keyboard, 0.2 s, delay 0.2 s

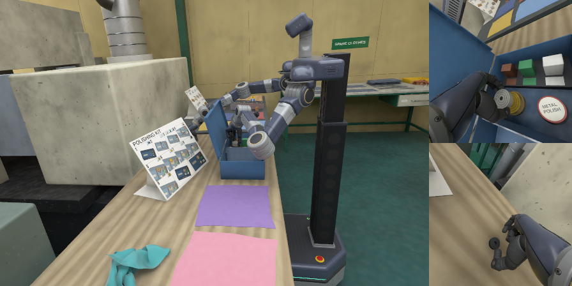R -211 572 1548, -1 100 0, -100 -1 -8, 27, tips 16 18 106, 16 76 108, 6 44 74, -10 40 66, -21 39 60. L 88 507 1335, 0 100 0, 43 0 -90, 41, tips 15 -18 124, 24 -73 125, 6 -73 125, -11 -43 56, -22 -42 51. Base. Camera 603, -3 35 94, 100 8 0

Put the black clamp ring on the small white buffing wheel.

R> x1 L> f3 s1 x15
